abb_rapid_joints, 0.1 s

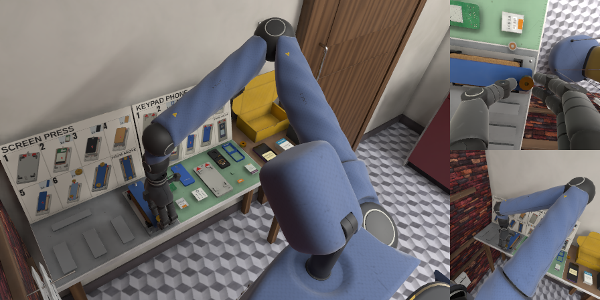R joints 117 20 -117 124 -63 12 10, 587 -14 65, 0 0 -100, -100 -1 0, 30, tips 0 -28 176, 15 25 178, -15 25 178. Torso joints 597. Base. Camera -37 348 1057, 51 -52 -69, -64 -76 9
MoveAbsJ [116.8,20.3,-116.9,124.1,-62.6,11.6,10.2], vmax, fine, tool0;
g_MoveTo 30.4;
Set_thumb [0.0,-27.6,176.4];
Set_index [15.2,25.4,177.8];
Set_middle [-15.2,25.2,177.8];
Set_torso [597.0];
Set_base [0.0,0.0,0.0];

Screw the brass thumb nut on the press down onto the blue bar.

MoveAbsJ [118.1,19.6,-118.4,124.2,-60.9,12.0,-14.0], vmax, fine, tool0;
g_MoveTo 30.3;
Set_thumb [0.0,-27.6,176.2];
Set_index [15.2,25.5,177.8];
Set_middle [-15.2,25.3,177.7];
